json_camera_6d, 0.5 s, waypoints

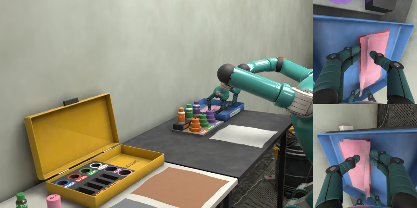R 410 -4 2245, -36 81 46, 76 54 -37, 22, tips 0 -20 145, 12 19 147, -12 19 146. L 316 32 2104, -35 81 46, -76 -54 37, 21, tips 0 20 146, 12 -18 147, -12 -18 147. Base. Camera 597, -3 -97 -24
{"right": {"position": [0.410, -0.004, 2.245], "rotation": [0.551, -0.214, 0.807, 0.755, 0.539, -0.373], "gripper": 0.022, "thumb": [0.000, -0.020, 0.145], "index": [0.012, 0.019, 0.147], "middle": [-0.012, 0.019, 0.146]}, "left": {"position": [0.316, 0.032, 2.104], "rotation": [-0.550, 0.217, -0.807, -0.757, -0.539, 0.371], "gripper": 0.021, "thumb": [0.000, 0.020, 0.146], "index": [0.012, -0.018, 0.147], "middle": [-0.012, -0.018, 0.147]}, "base": [0.000, 0.000, 0.000]}

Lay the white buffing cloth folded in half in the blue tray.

{"right": {"position": [0.421, -0.001, 2.238], "rotation": [0.551, -0.215, 0.806, 0.767, 0.510, -0.388], "gripper": 0.027, "thumb": [0.000, -0.023, 0.145], "index": [0.012, 0.021, 0.147], "middle": [-0.012, 0.021, 0.146]}, "left": {"position": [0.327, 0.034, 2.097], "rotation": [-0.550, 0.218, -0.806, -0.768, -0.510, 0.386], "gripper": 0.027, "thumb": [0.000, 0.022, 0.146], "index": [0.012, -0.022, 0.147], "middle": [-0.012, -0.021, 0.147]}, "base": [0.000, 0.000, 0.000]}
